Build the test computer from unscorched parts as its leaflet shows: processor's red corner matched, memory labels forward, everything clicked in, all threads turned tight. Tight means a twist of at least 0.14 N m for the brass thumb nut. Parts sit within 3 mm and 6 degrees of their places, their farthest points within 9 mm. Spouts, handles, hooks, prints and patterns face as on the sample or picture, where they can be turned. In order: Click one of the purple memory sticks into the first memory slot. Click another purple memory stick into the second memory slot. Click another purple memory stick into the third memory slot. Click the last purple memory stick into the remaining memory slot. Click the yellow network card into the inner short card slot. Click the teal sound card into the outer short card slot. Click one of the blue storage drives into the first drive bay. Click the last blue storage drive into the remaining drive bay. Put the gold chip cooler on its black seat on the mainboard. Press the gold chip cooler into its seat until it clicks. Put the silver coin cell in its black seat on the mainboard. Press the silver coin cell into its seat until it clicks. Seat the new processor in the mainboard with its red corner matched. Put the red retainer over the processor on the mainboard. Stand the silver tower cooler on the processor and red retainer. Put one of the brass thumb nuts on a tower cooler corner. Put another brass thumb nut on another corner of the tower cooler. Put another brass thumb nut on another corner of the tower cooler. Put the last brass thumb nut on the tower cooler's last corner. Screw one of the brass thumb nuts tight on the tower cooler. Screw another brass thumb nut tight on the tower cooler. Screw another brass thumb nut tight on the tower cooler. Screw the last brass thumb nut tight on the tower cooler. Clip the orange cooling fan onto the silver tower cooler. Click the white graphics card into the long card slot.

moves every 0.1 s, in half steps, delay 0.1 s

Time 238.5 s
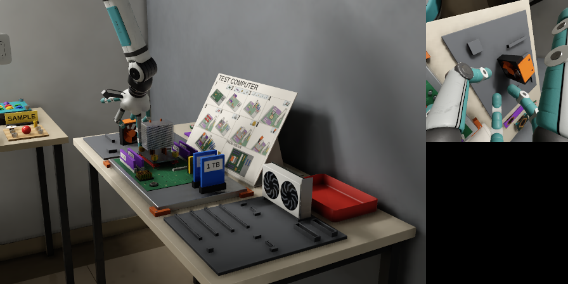C517 R425613666472581551572483567040t500472647i613463629m516522646r483523647l386465629e404470616

hold
hold
R482500474
R472498450
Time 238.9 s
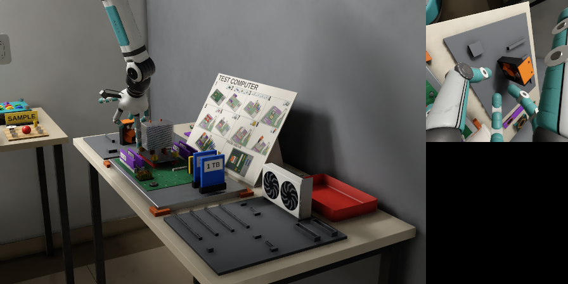C517 R424613665472581552571482568040t500472647i613463629m516522646r483523647l387463629e404469616

R502496462
R539498494
R543500532500498500500
R532498555l500503501
